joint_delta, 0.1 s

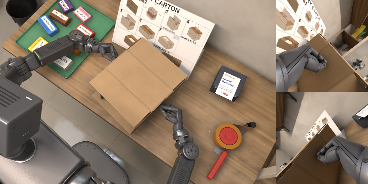R joints 5 40 -21 91 137 -44 -11, 473 -148 133, -13 99 0, 99 13 0, 0, tips 11 34 103, 18 40 105, 3 41 105, -10 42 102, -23 44 92. L joints 24 37 -32 70 140 -63 -13, 507 148 132, -35 -94 0, -94 35 0, 0, tips 12 -36 103, 18 -42 106, 4 -41 105, -10 -42 102, -23 -44 91. Torso joints 764. Base. Camera 151 -294 1182, 28 23 -93, 65 -76 0

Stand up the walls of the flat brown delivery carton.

R502494493506493511503500t501503499i500501500m501499500r500500500l500500500 L496494499511493512504501t500500499i500502500m500501500r500499500l500499500 B500500500
